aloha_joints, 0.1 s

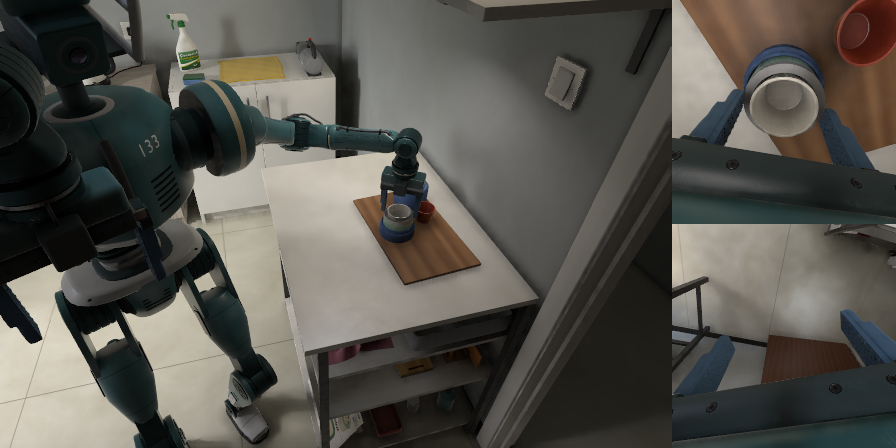R joints 116 26 -75 90 -64 115 -108, 404 -101 489, 0 0 -100, 0 100 0, 110. L joints -42 50 54 93 61 -96 -89, 185 637 95, -1 1 -100, 87 50 0, 80. Torso joints 415. Base. Camera 768 -99 812, -58 50 -64, 65 76 0
[-0.729, 0.865, 0.951, 1.628, 1.061, -1.677, -1.557, 0.72, 2.028, 0.462, -1.308, 1.562, -1.123, 2.011, -1.884, 1.00, 0.415, 0.000, 0.000, 0.000]

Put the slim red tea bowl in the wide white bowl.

[-0.731, 0.872, 0.965, 1.630, 1.067, -1.691, -1.557, 0.72, 2.028, 0.462, -1.308, 1.563, -1.123, 2.011, -1.884, 1.00, 0.415, 0.000, 0.000, 0.000]
